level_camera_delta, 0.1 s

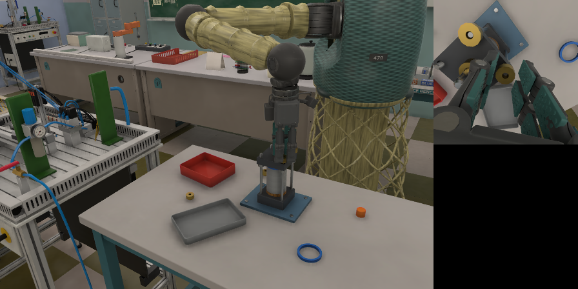R 150 422 833, 0 100 0, 0 0 -100, 30. Base. Camera 607, -2 43 90, 100 5 0

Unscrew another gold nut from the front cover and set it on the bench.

R499505500500504500500 B500500500
